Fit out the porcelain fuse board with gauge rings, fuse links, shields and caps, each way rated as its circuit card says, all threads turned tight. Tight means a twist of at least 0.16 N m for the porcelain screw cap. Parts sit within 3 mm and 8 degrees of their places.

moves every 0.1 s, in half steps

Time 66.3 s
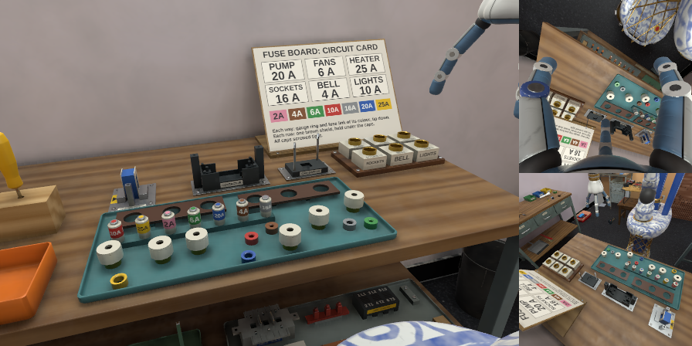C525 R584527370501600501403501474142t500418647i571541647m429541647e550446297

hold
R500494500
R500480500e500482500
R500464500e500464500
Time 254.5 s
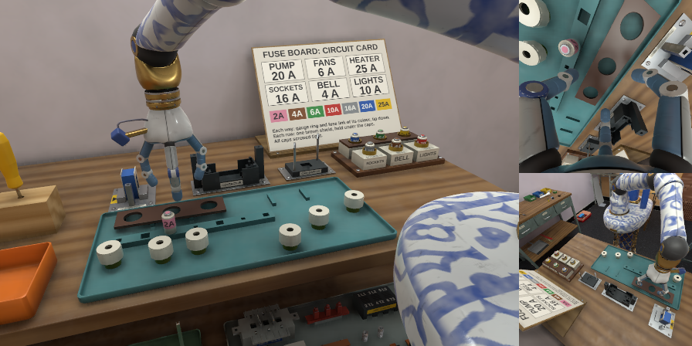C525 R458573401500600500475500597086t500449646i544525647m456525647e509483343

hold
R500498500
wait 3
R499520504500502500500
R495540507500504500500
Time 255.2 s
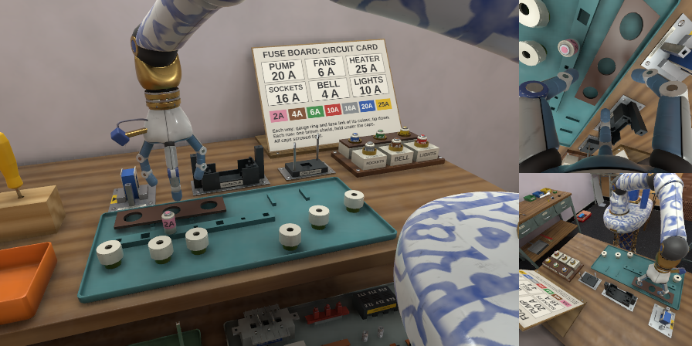C525 R458574402500600500476500597086t500449646i544525647m456525647e509484344

R495548507
R499544504
R502532502
R502522500t500502500i499499500m502499500
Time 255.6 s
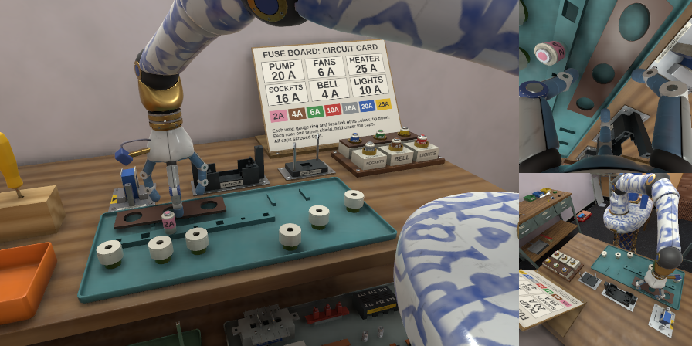C525 R457583403500600500477500597086t500449646i544525647m456525647e508490346

R502514498t500504500i495497500m505497500
R501508496t500502500i499499500m501499500
R501504494t500503500i496498500m504498500
R500506492t500499500i501501500m499500500e495502489
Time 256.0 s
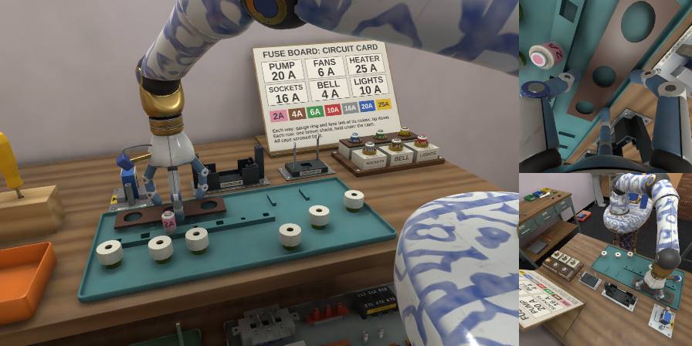C525 R458585402500600500477500597080t500451646i541524647m458524647e508490345

R501508494i502500500
R502512498t500499500i503499500
R502512498m499501500
Rt500503500i500497501m503499500
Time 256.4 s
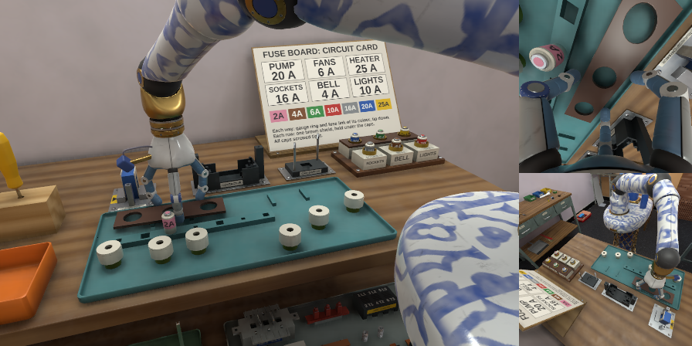C525 R458585402499600501477499597081t500451646i541526645m458524647e507490344

Rt500505500i497496501m504498500
Rt500505500
Rt500505500i497496501m504497500
Rt500499500m504497500
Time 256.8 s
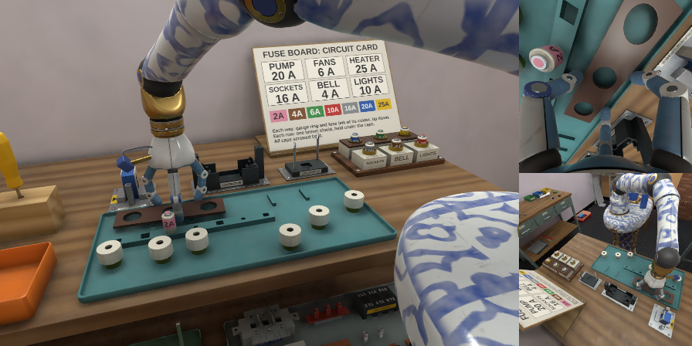C525 R457585402498600501477499597076t500455647i540526645m461523647e507490344

Rt500499500m504497500
Rt500501500i500497501m501499500
Rt500506499i496495500m504498499
Rt500508499i493493500m506497499
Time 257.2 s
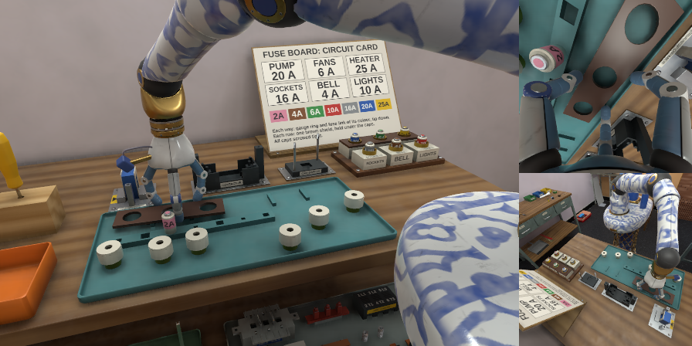C525 R457585402498600501477499597074t500455647i540526645m463522647e507490344

Rm506496499
Rm506495499
Rt500506499i494494500m505494499
Rt500508499i493493500m506493499
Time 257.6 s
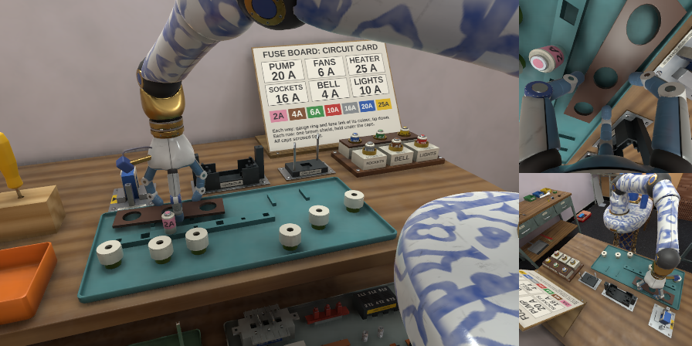C525 R457585402499600501477499597071t500457646i538525646m465522646e507491344

hold
R502502500
R504494499
R504472499t500506499i495494499m505495499
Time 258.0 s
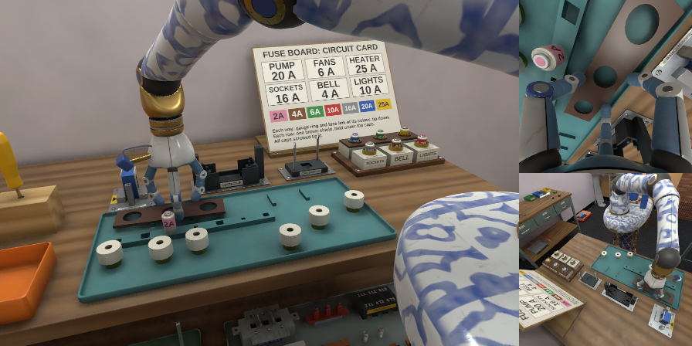C525 R458584402500600500477500597061t500461646i534521646m468519646e507490344

R508448500t500507499i494494499m505496499
R525424509t500497501i502500501m496503501
R545414517m495503501
R552432521i503502501
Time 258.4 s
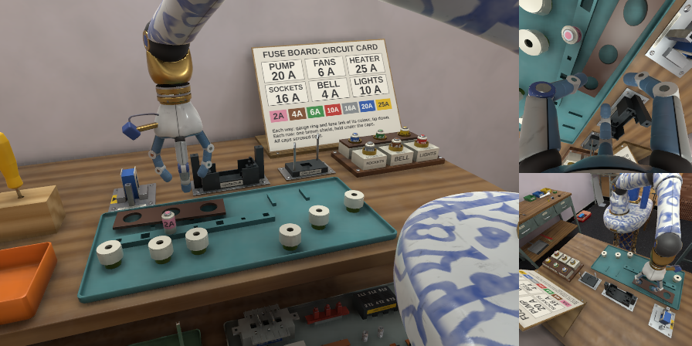C525 R464569404499600500477500597062t500461646i534519646m467519646e510480343

R532468513
hold
R500500500
hold
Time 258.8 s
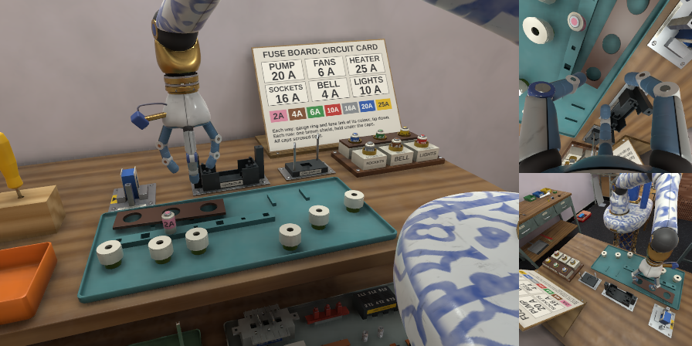C525 R466567405500600500477500597064t500460647i534520646m465520646e512476343

Rt500499500i501501500m499501500
R491506496500502500500t500493500i506503500m494504500
R477512489500504500500t500489500i510505500m490506500
R470516484500506500500
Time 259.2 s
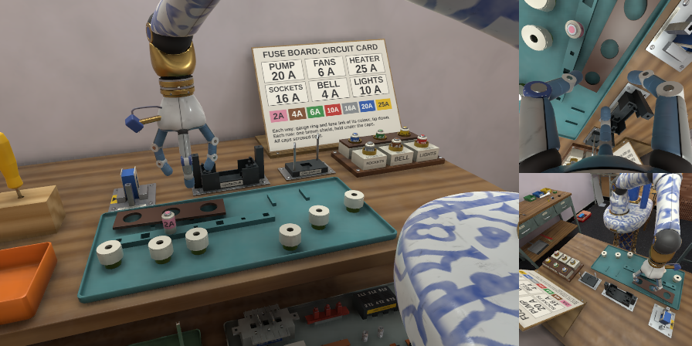C525 R464568404500600500478500598074t500454647i539522647m461523646e511477343

R470520484500506500500m495503500
R477520489m498501500
R488518494
R496510499
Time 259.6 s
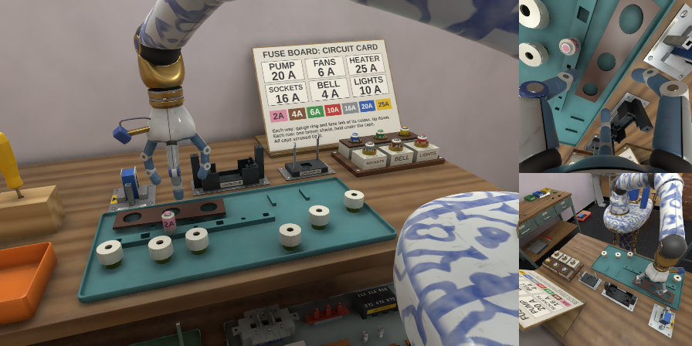C525 R460572401500600500481500598085t500449647i544525646m456525646e509482343

hold
hold
hold
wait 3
R502520500
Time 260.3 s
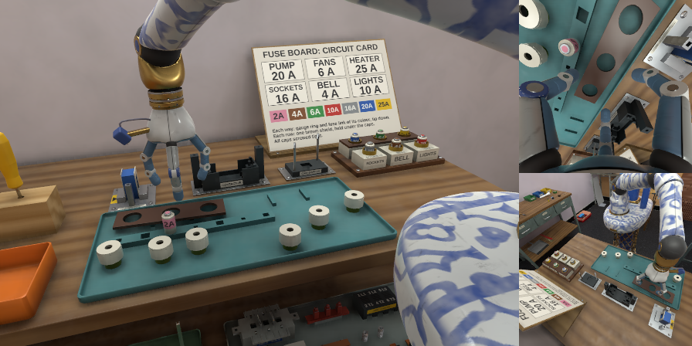C525 R459573402500600500481500598086t500449647i544525646m456525646e509482343

R502540498
R500550498
R498544500
R500534500
